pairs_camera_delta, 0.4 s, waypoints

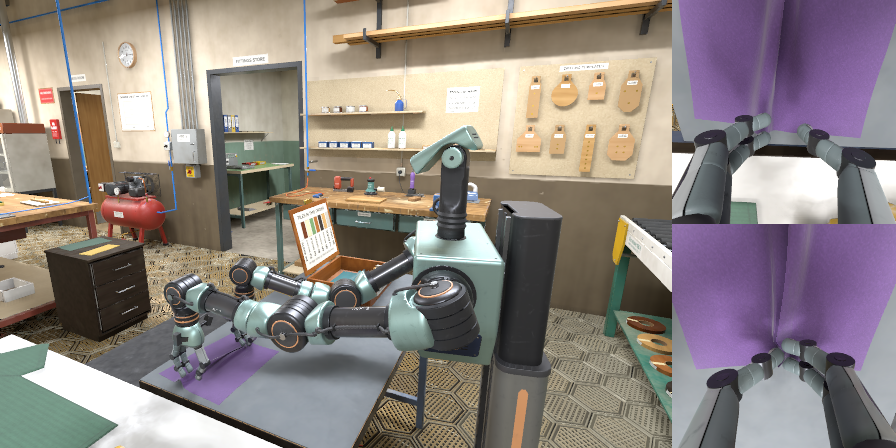R -283 371 1174, -1 97 24, -89 -12 44, 0, tips 0 -9 144, 12 6 145, -12 5 145. L -381 392 982, -1 97 25, 89 13 -44, 28, tips 0 23 146, 12 -22 147, -12 -22 147. Base. Camera 1458, 0 -97 -24

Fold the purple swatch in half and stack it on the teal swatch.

R: position x=+0 y=-2 z=+0 rotation rx=-2.1 ry=-0.1 rz=+0.6 thumb thumb_x=+0 thumb_y=+8 thumb_z=-3 index index_x=+0 index_y=-7 index_z=-3 middle middle_x=+0 middle_y=-7 middle_z=-3 | L: position x=+1 y=-1 z=+0 rotation rx=+0.0 ry=+0.0 rz=-0.1 grip=+1 thumb thumb_x=+0 thumb_y=+0 thumb_z=+0 index index_x=+0 index_y=-1 index_z=+1 middle middle_x=+0 middle_y=+0 middle_z=+1 | base forward=+0 left=+0 turn_left=+0.0
